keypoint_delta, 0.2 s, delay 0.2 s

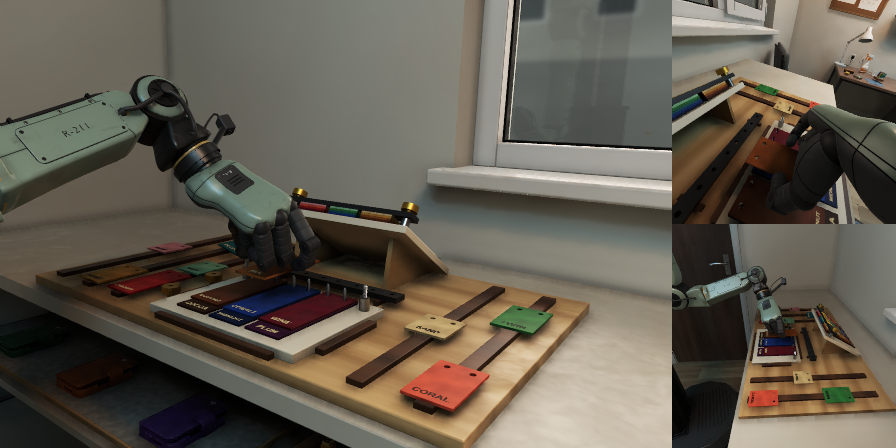R -71 207 727, 23 93 30, 80 -1 -60, 29, tips 22 22 131, 22 88 131, 8 54 78, -13 50 69. Camera 277, 0 20 98, 100 -3 0

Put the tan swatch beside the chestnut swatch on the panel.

R458501524509500491485501510t500504499i501496498m500499501r500500501
